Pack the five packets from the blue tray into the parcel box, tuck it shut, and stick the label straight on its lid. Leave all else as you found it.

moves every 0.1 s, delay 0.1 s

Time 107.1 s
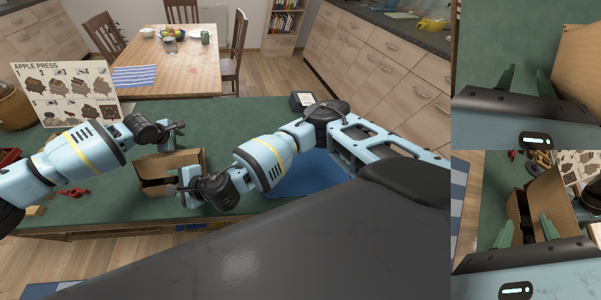C554 R456615300423554534489435575052e563567319 L455624349527583549512548413045e396563262 E481554

R501513497 L499495500517500501500
R501511498 L499496499517500502500
R501509499 L499496498517500502500
R502506498 L499496497518500502500e493520483
R509500490 L499496497518499502500
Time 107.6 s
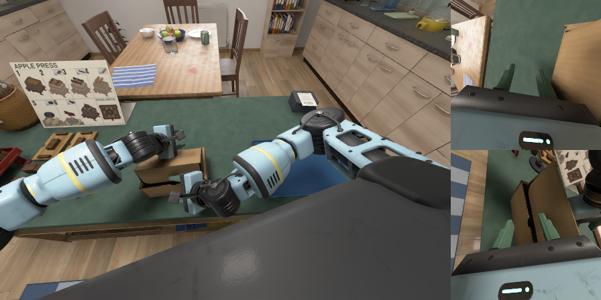C554 R456621298423554534488436576052e563571317 L455619349524566571509572431045e391569255 E481554

R518495483 L499497496517499501500
R532495490505500502500e527502498 L499496496518500501500
R544497500509499504500e545500495 L498495497518500502500
R550498506509499506500e557500490 L499496496518499502500
R550498509509499506497e561498485 L499498495518499501500
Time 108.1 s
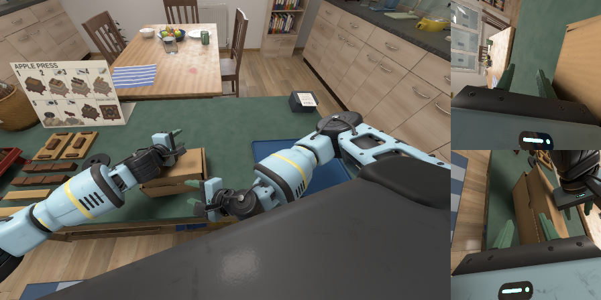C554 R473619294421548538491429570052e575573316 L455615348522541588505590457045e389581247 E481554

R548497515510499506500e561493481 L499499495518500501500
R547497520509500505500e560488477 L499497495517500502500
R545498525508501505500e556485474 L499500496510499501500
R542497529508501505497e549483472 L498499498
R541497532508502505500e542483472 L499487499
